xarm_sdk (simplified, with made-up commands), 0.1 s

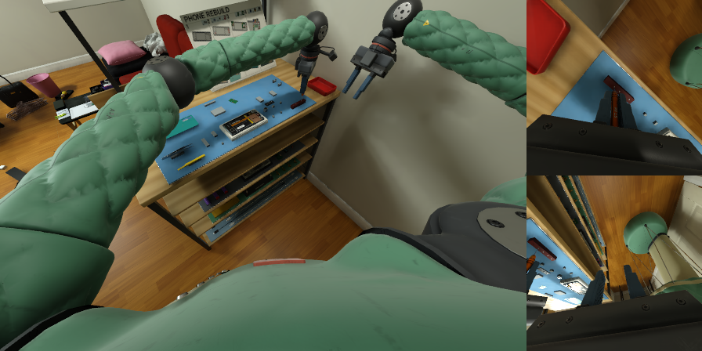R 614 -456 157, -20 46 -86, -91 -41 0, 34. L 798 -366 78, 0 -1 -100, -81 59 -1, 12. Base. Camera 131 -25 506, 54 -13 -83, -24 -97 0
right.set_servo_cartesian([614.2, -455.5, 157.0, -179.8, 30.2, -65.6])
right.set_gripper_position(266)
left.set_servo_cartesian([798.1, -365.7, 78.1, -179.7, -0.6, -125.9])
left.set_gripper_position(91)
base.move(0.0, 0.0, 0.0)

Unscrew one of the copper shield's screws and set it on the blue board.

right.set_servo_cartesian([614.3, -455.5, 156.9, -179.8, 30.2, -65.6])
left.set_servo_cartesian([797.7, -365.4, 80.2, -179.7, -0.6, -125.9])
left.set_gripper_position(2)
base.move(0.1, -0.1, 0.0)
